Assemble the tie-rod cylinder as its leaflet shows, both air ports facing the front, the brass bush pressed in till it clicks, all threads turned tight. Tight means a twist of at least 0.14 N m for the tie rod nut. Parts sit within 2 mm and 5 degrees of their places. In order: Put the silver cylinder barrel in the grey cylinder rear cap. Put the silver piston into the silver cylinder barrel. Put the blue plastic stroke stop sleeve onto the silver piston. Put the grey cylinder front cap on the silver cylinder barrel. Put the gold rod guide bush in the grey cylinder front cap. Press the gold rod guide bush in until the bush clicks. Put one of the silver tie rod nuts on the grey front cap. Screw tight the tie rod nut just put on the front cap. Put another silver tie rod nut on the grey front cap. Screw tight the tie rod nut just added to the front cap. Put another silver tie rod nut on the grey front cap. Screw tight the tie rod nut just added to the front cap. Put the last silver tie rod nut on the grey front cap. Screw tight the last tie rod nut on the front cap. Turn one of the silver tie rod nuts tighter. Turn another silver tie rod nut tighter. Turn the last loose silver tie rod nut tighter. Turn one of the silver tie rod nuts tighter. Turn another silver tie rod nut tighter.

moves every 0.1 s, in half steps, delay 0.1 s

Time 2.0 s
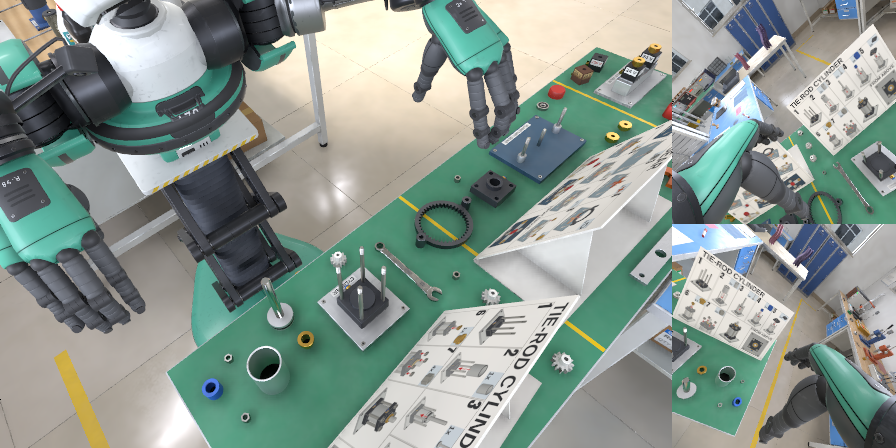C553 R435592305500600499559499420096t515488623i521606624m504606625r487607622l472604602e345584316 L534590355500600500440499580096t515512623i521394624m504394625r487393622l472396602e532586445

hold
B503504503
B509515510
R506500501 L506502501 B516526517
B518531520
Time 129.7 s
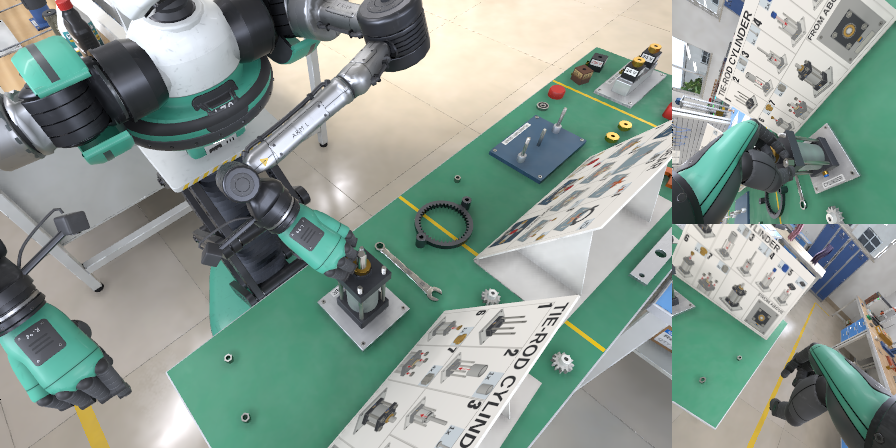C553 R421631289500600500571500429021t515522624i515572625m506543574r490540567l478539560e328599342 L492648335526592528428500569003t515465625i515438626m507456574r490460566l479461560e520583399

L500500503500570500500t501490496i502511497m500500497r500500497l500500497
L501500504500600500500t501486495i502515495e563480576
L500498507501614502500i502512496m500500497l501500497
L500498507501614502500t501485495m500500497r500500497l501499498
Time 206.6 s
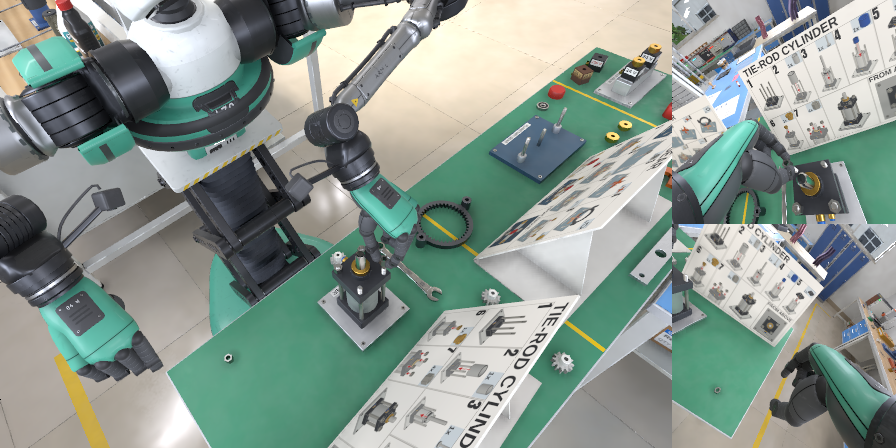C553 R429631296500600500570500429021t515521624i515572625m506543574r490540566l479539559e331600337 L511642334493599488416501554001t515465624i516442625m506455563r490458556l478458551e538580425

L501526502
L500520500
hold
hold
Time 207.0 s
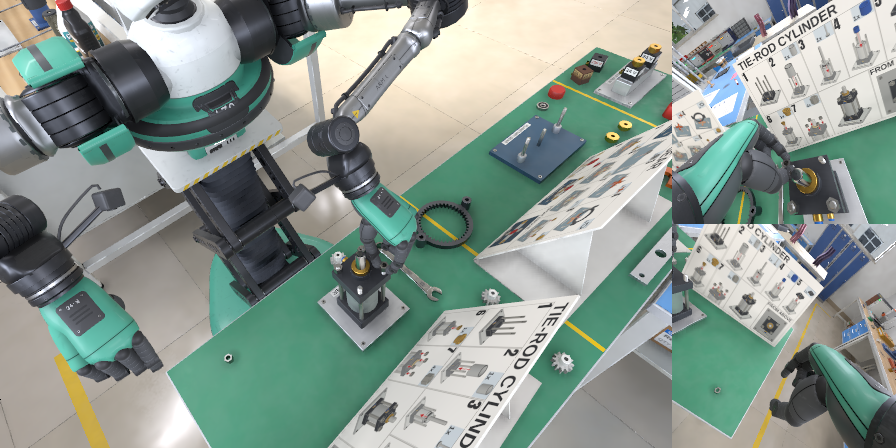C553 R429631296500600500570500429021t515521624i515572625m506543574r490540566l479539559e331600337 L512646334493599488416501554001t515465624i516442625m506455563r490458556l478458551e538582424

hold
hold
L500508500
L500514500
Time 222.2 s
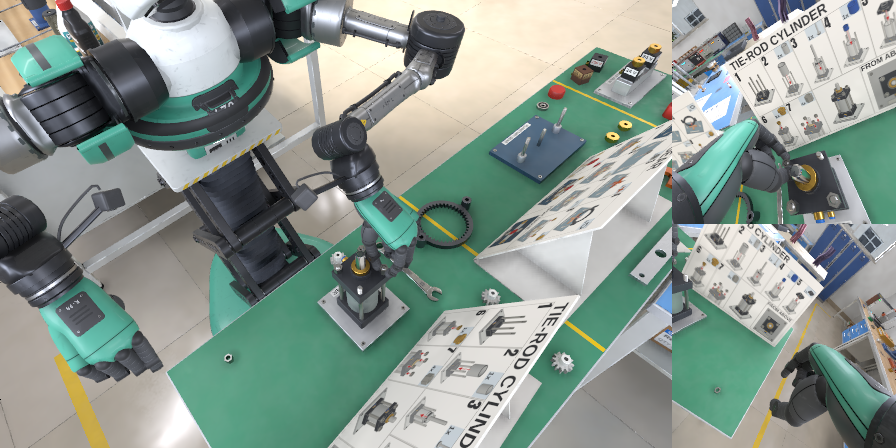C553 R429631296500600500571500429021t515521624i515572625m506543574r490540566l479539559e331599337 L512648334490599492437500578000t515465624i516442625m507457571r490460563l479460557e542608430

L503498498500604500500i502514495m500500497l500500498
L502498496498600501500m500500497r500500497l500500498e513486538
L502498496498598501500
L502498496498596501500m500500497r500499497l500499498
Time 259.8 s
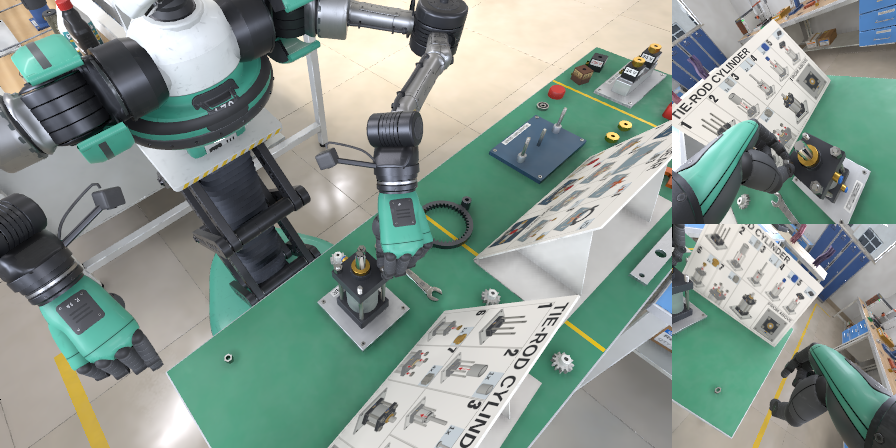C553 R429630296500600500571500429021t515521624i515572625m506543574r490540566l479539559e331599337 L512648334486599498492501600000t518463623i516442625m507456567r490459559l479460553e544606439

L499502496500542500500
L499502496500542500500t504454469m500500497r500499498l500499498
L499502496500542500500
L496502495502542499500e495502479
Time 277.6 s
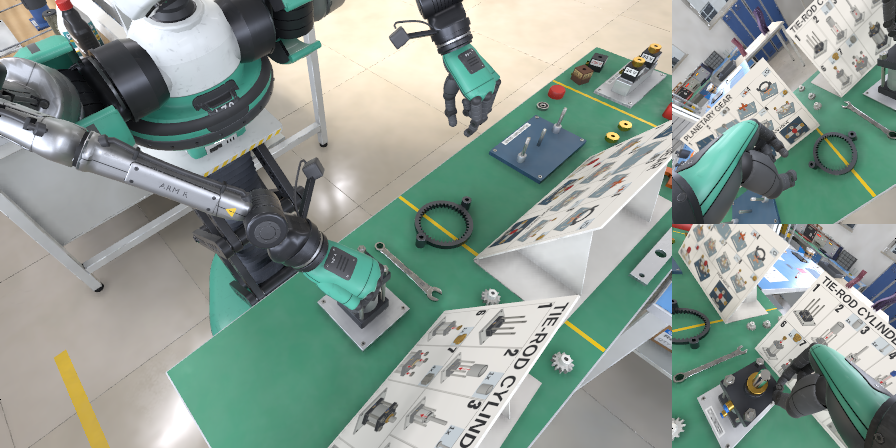C553 R502646325506599513589500455002t516534624i516556625m507545563r490542556l478542551e408549331 L552633399500600500442501582011t515472624i515435625m506457574r490460566l478461559e528595503

R498500497498566501500e512508496
R498500497498574501500e514524485
R498500497498574501500e520534480
R498500497498570501500i502488496m500500499r500501500e527540480
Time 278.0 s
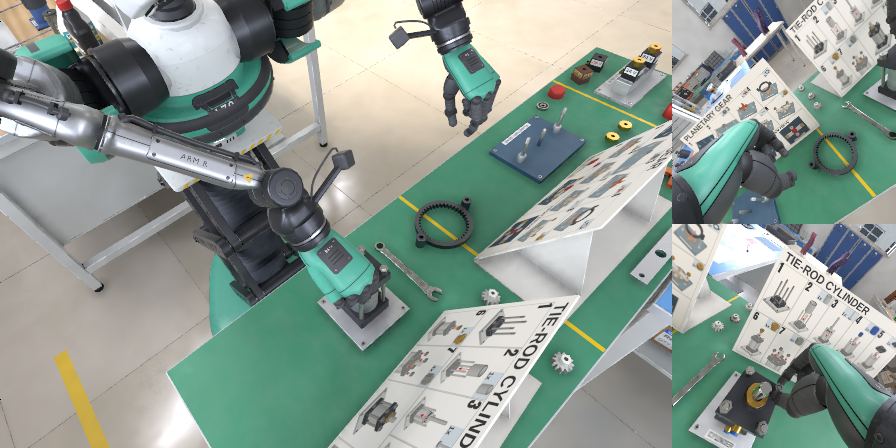C553 R502646325512599508553500415002t516533625i516556625m507545563r490542556l478542551e411553329 L552633399500600500442500582011t515472624i515435625m506457574r490460566l478461559e528595503

R498500497498546501500
R498500497500518500500
hold
hold
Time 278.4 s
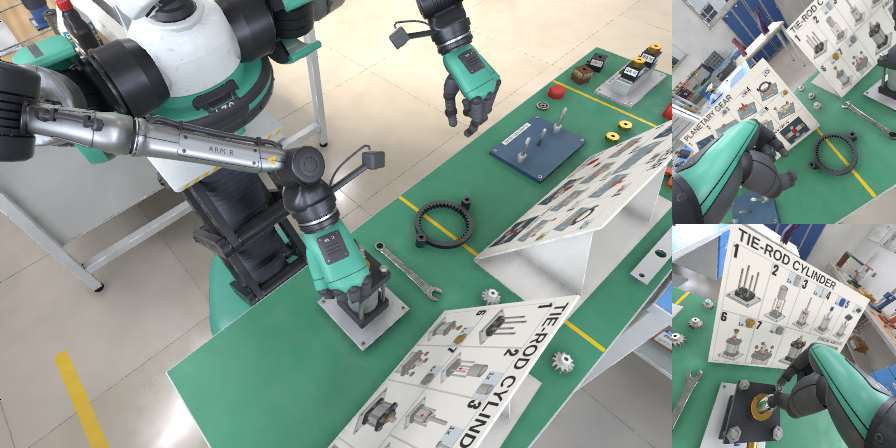C553 R502646325514599505534500406002t516533625i516555625m507545562r490543556l478542551e414556328 L552633399500600500442501582011t515472624i515435625m506457574r490460566l478461559e528595503

R500500503501490502500t500509498i501494498e486518481
R500500507501472502500t500501500i500499500e471530467
R501502504503436500500t500499500i500500499e442546451
R501502502503408500500t500497500i500500499
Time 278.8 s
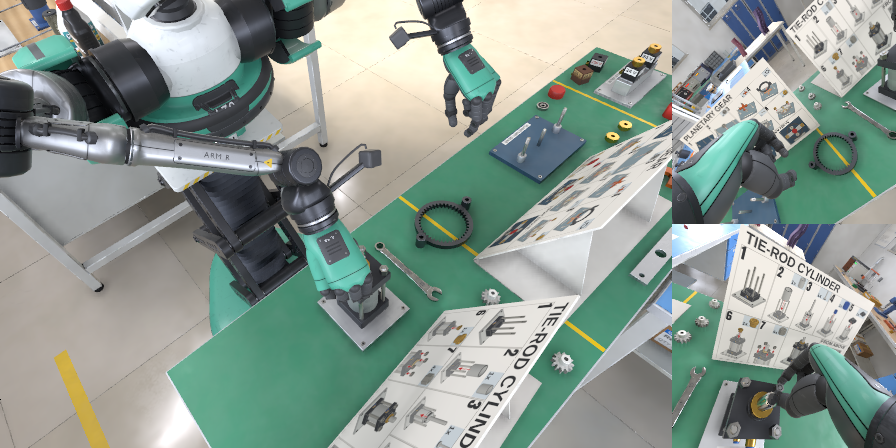C553 R502646325512599507548500412003t515533625i516558626m507545562r490543556l478542551e407562321 L552633399500600500442500582011t515472624i515435625m506457574r490460566l478461559e528594503

R498502501502408499500t500497500i500500499
R500500503503418498500t500496500i500501500
R502498503503426498500i500504500m500500502r500498502l500499502
R504498502503428498500t500499500i500503499m500499507r500499504l500499503e476562473
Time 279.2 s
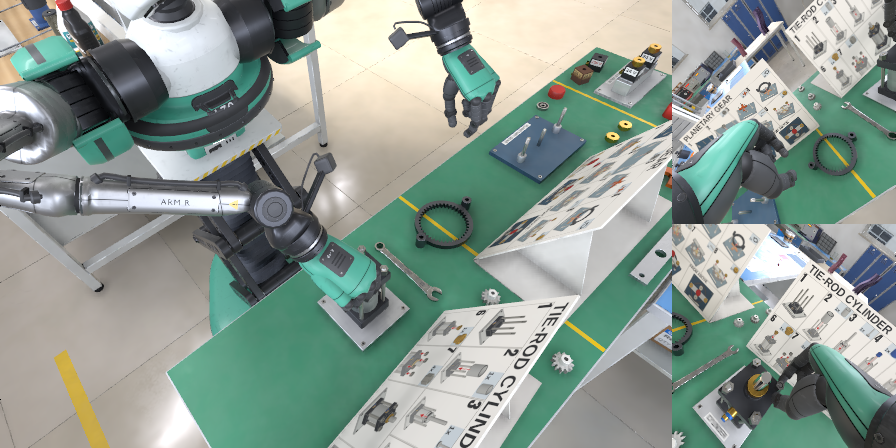C553 R502646325504599513594501465010t515529625i515562626m507545563r490542557l478541552e397569315 L552633399500600500442500582011t515472624i515435625m506457574r490460566l478461559e527594503

R503500500502428499500i500503499m500499505e482588469 Le500500500
R502500499502428499500t500501500i500501500m500499508r500499506l501499505e491598474
R502500499503422498500e513606483
R502498499503412498500m499500505r500499505l501499504e538602494
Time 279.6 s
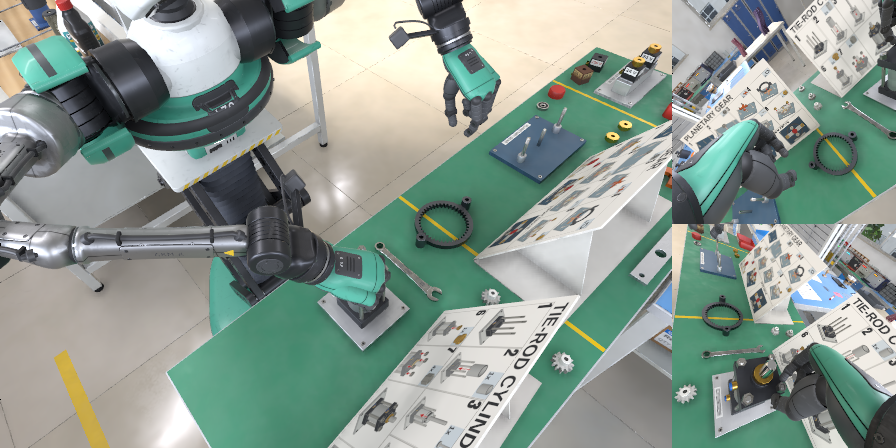C553 R502646325498599513599501510010t515529625i515565625m507543570r490541562l478540556e396589310 L552632399500600500442501582011t515472624i515435625m506457574r490460566l478461559e527594503

R502500499502406499500r500500502
R503500500502408499500m500500502r500500502
R502498503502426499500m500500501l500500501
R501498502502460499500
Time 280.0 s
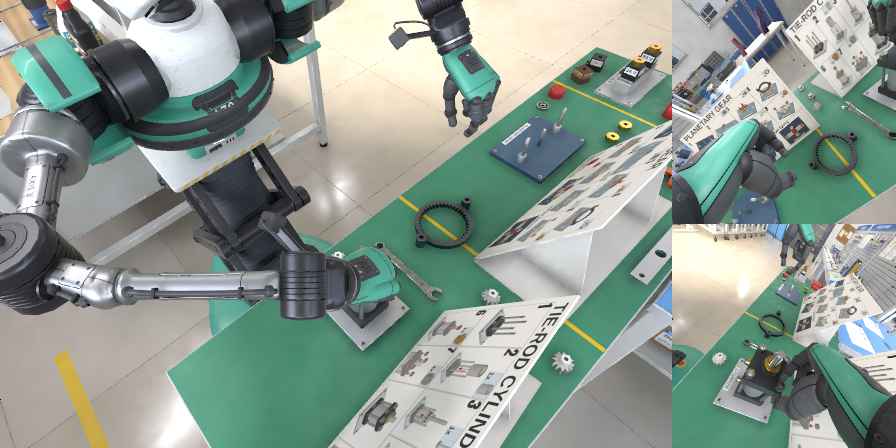C553 R502646325490599511572500569009t515529625i516564626m506543574r490540565l479539559e410600313 L552633399500600500442500582011t515472624i515435625m506457574r490460566l478461559e527594503

R500498500
hold
hold
hold
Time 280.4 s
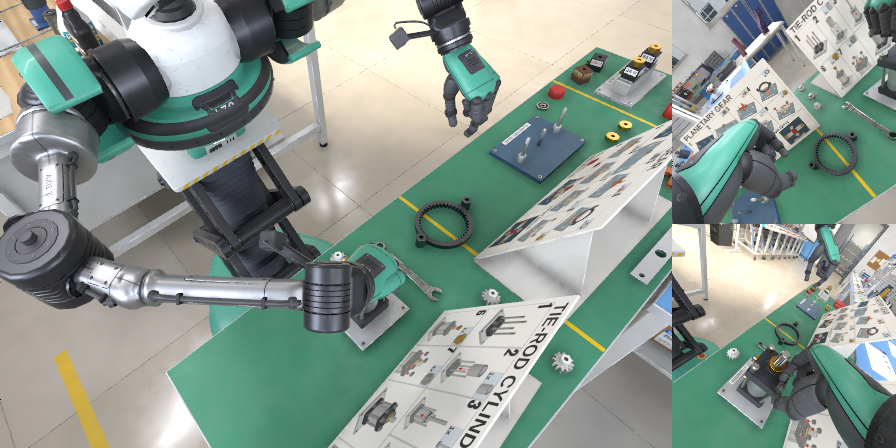C553 R502646325489599510565499576009t515529625i516564626m506543574r490540566l478539560e412600313 L552633399500600500442500582011t515472624i515435625m506457574r490460566l478461559e527594503

R500500500499492498500t500503500i500498500
R500500500499488498500t500506500i500495500
R501500502500492500500t500506500i500495500
R501500502t499506500i500494500
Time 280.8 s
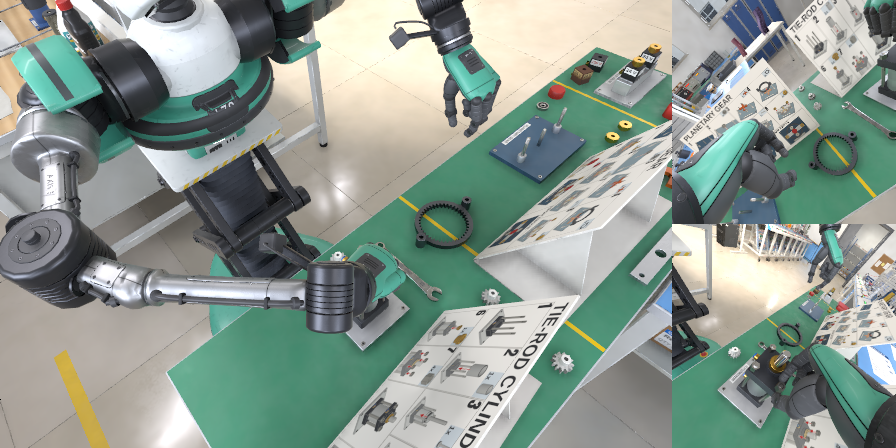C553 R502646325489599509560499580004t515533625i516561626m506543574r490540566l478539560e413601314 L552633399500600500442500582011t515472624i515435625m506457574r490460566l478461559e527594503

R501500502t500501500i501494500
R501500502500504500500t500505498i500495498
R500500500500518500500t501511496i501491496m500500498r500500498l501500498
R499500498498536501500t502518494i502488495m500500497r500500497
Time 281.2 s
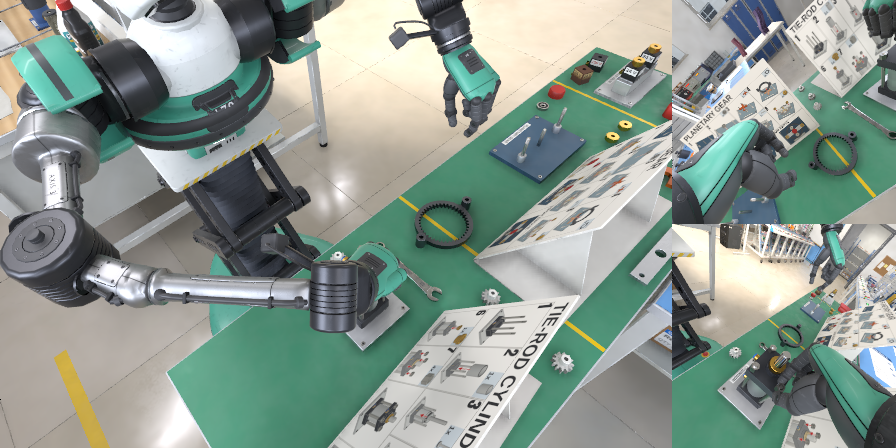C553 R502646325490599509564499577002t515533625i516558625m506543574r490540566l479539559e412601314 L552633399500600500442500582011t515472624i515435625m506457574r490460566l478461559e527594503

R497500500498568501500l501500497e436482480
R497500500498594501500i502487496m500500497r500500497
R497500500500598500500m500500497r500500497l501500497e426454487
R498500501500590500500t502515495i502487495m500500497
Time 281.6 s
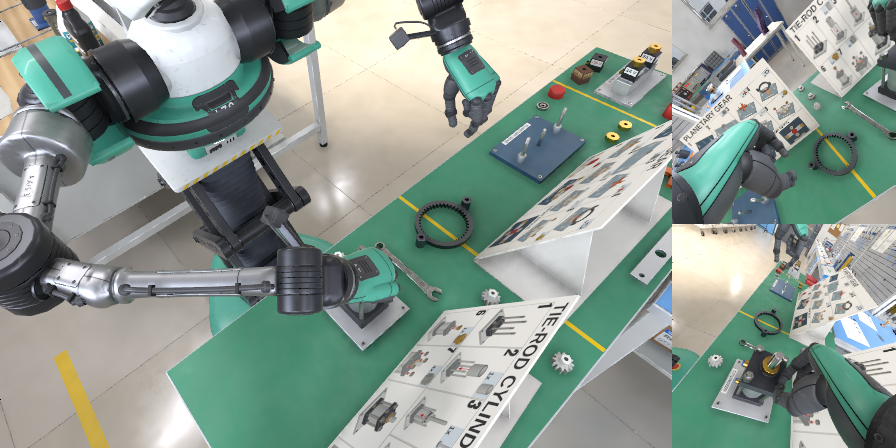C553 R502646325496599513596500527001t515535624i516558626m506544570r490540562l479539556e397594310 L552633399500600500442500582011t515472624i515435625m506457574r490460566l478461559e527594503

R498500501500584500500m500500497r500500497l500500498
R498500501500582500500m500500497l500500498
R498502501498580501500e500480503
R498502501498584501500m500500497r500501497l500501498e514518499
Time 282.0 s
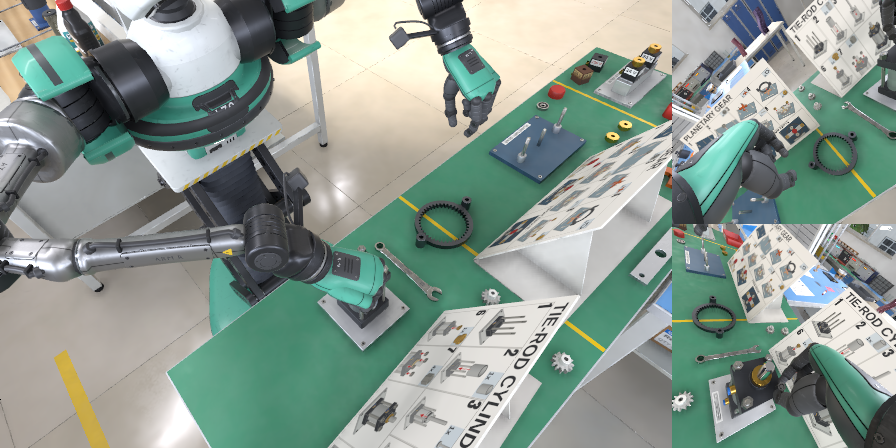C553 R502646325505599514595500468001t515535624i516558625m506544567r490540559l479539553e393587310 L552633399500600500442500582011t515472624i515435625m506457574r490460566l478461559e528594503

R498500501497596502500
R498500501497604502500
R498500501497594502500t502514495m500501498r500501499l500501499
R498498501498576501500
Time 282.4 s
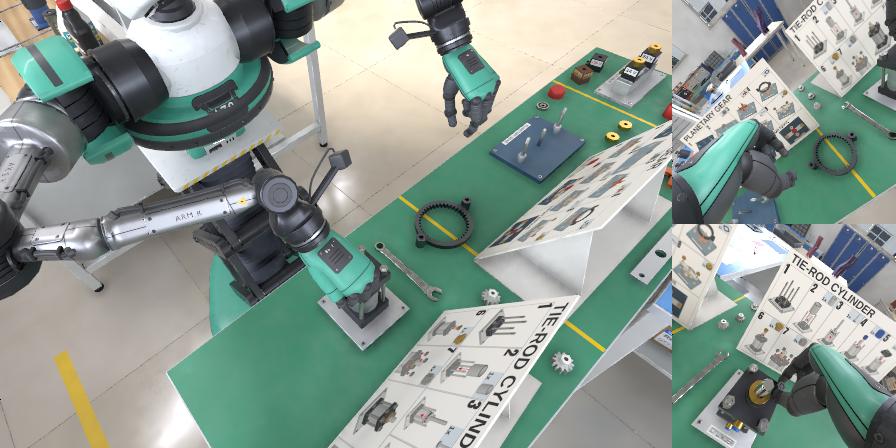C553 R502646325512599509558500419000t515536624i516559625m506544565r490541557l479540552e403588311 L552633399500600500442500582011t515472624i515435625m506457574r490460566l478461559e528594503

R500498500498544501500
Rr499501499l500501499
hold
hold
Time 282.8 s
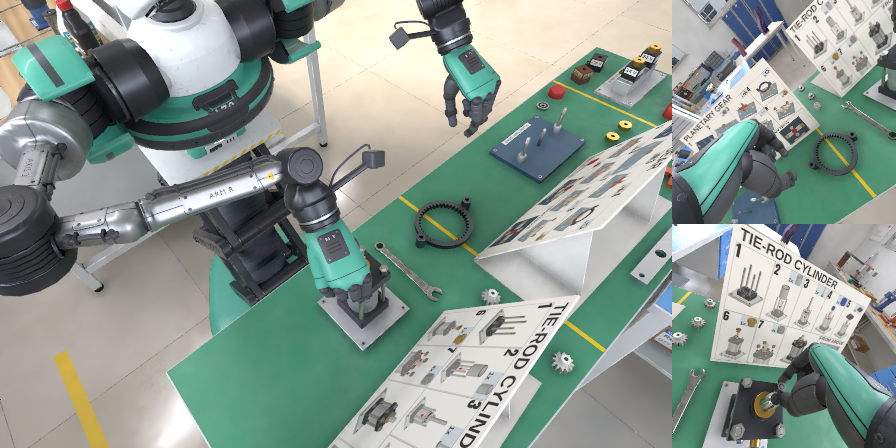C553 R502646325514599505535500406001t515535624i516558625m506545563r490542556l478542551e408589313 L552633399500600500442500582011t515472624i515435625m506457574r490460566l478461559e528594503

hold
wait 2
R499498498
hold
hold
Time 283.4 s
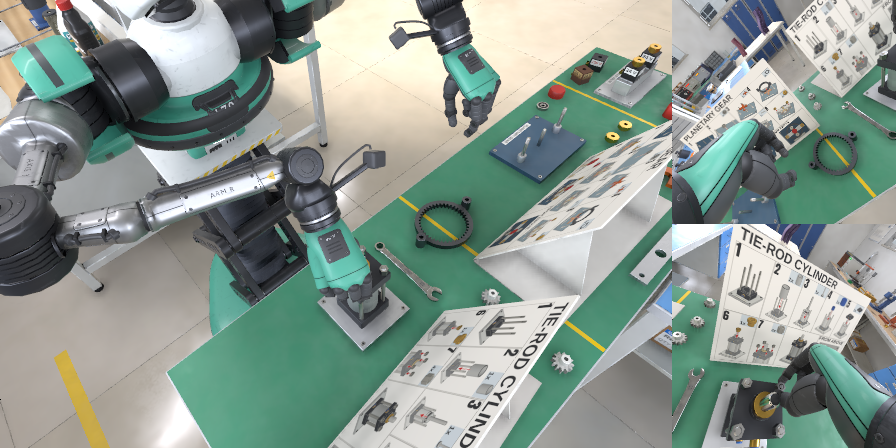C553 R502646325513599505535500406001t515535624i516558625m506545563r490542556l478542551e408589313 L552633399500600500442500582011t515472624i515435625m506457574r490460566l478461559e527594503

R498498501500490500500t502511497i502491497r500501500
R498498501500472500500t500503499i500497499r500501500
R500498500503438500500t500499500i500501500r500499500
R500498500503408500500t499498500r500499500e428508486
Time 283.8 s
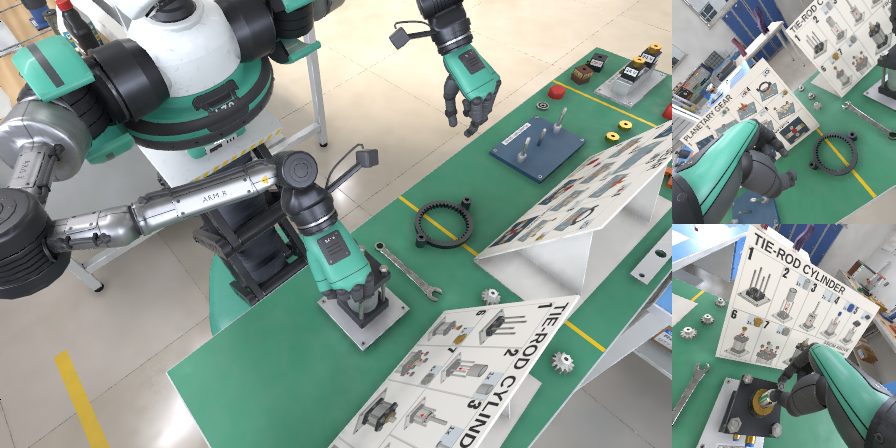C553 R502646325510599509563501422003t516534625i516560625m506545563r490542556l478542551e402589311 L552633399500600500442500582011t515472624i515435625m506457574r490460566l478461559e528594503

R499500498502400499500t499498500i500501500e433504490
R499500498503404498500t500497500i500501500e455498496
R502500499503408498500t500497500i500502499 Le502504499
R503496500502412496500
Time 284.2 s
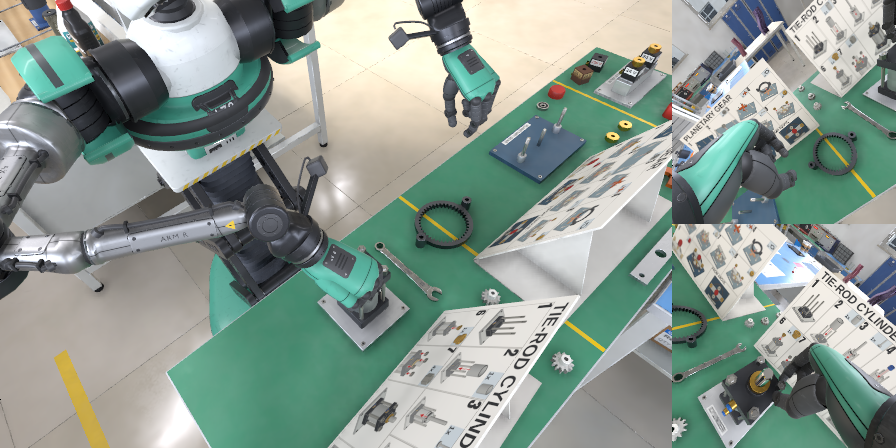C553 R502646325503599513596501474007t515532625i516562626m506545563r490542556l478542551e393590310 L552632399500600500442500582011t515472624i515435625m506457574r490460566l478461559e527594503

R502500499503416498500t500498500m500500501l500500501
R503498498503412498500m500499505r500499504l500499501e536556501
R503500500502404499500m500499504l501498505
R501500502502404499500i500500501m500499507r500499507l501497505
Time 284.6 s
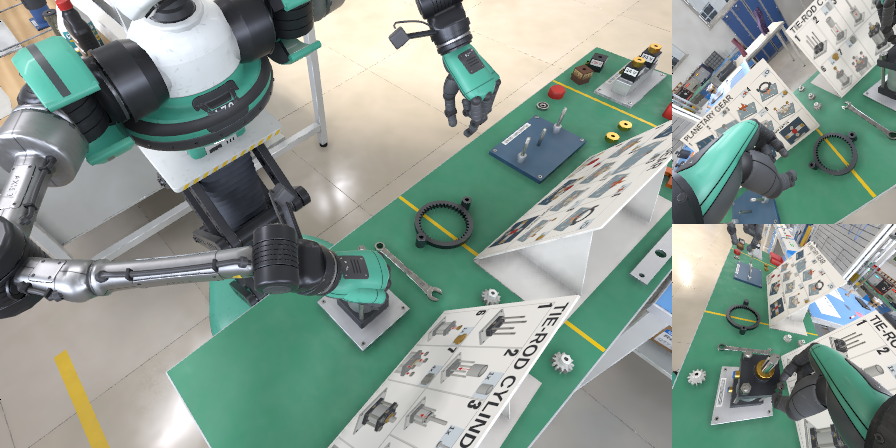C553 R502646325494599513593500538009t515530624i516564625m506544567r490541559l478541552e399600310 L552633399500600500442500582011t515472624i515435625m506457574r490460566l478461559e528595503

R503498500502410499500m500500505l501498505
R501498502502432499500m500500505r500500504l500500503
R501498502502466499500r500500502l500500503
Rm500500502r500500502
